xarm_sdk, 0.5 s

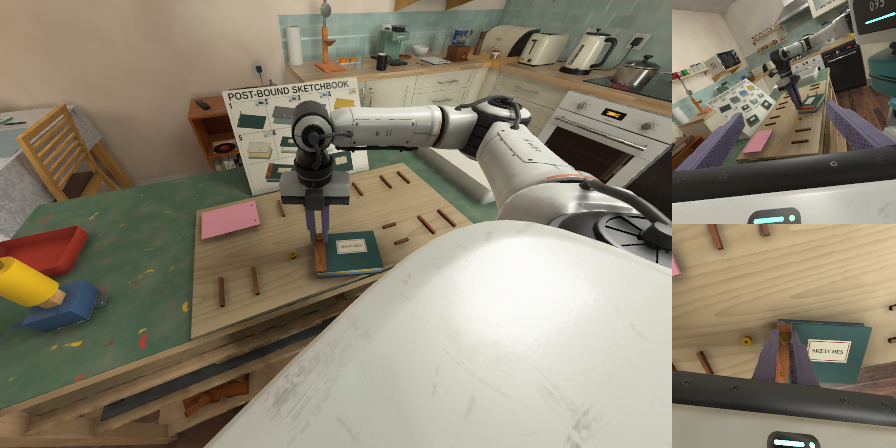R 404 -273 57, 1 0 -100, -70 -71 -1, 16. L 439 196 251, -4 -100 -7, -96 6 -27, 128. Base. Head -45 46. Camera 127 -56 461, 49 -49 -72, -70 -71 0
right.set_servo_cartesian([404.2, -273.5, 57.3, -179.5, -0.3, -44.7])
right.set_gripper_position(105)
left.set_servo_cartesian([438.8, 196.0, 251.1, -104.1, -73.7, -168.9])
left.set_gripper_position(850)
base.move(0.0, 0.0, 0.0)
head.move(-44.6, 46.1)

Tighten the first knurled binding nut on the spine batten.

right.set_servo_cartesian([404.5, -273.3, 57.3, -180.0, -0.3, -47.2])
right.set_gripper_position(0)
left.set_servo_cartesian([439.2, 195.6, 251.2, -104.3, -73.7, -168.6])
head.move(-44.5, 46.1)
